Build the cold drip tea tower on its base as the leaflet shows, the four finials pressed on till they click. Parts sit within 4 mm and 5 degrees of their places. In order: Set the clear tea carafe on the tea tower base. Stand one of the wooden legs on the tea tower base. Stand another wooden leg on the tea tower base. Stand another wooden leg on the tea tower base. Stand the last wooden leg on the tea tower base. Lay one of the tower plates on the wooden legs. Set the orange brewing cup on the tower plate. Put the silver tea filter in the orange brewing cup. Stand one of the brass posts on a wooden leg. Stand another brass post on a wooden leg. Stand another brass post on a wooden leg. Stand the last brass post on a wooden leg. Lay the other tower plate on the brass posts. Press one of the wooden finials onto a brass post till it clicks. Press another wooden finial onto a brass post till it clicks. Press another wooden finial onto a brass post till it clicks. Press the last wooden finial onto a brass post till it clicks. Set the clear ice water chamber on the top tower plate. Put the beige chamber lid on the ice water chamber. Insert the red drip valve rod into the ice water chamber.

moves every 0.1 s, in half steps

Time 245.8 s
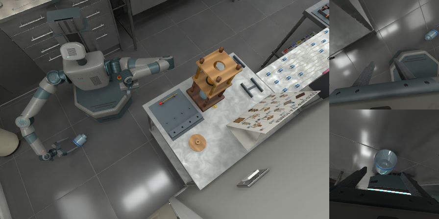C568 R284949346549564559423500564127e227851368 L441821411500600500403500475073e507779457

R534580543
R543592553
R546592555e534554505
R541574549
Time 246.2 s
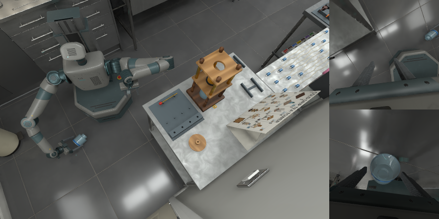C568 R291963354549564559423500564127e231859369 L441821411500600500403500475073e507779457

R535554539
R523532526
R514518516
hold
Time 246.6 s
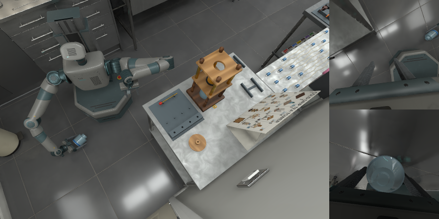C568 R294969358549564559423500564127e234863370 L441821411500600500403500475073e507779457

hold
hold
hold
R500498500500500500462
hold
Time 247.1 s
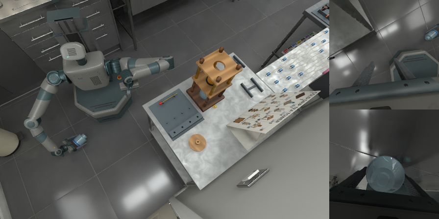C568 R294969359549564559423500564107e234864370 L441821411500600500403500475073e507779457

hold
hold
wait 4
R500482502
R502462502
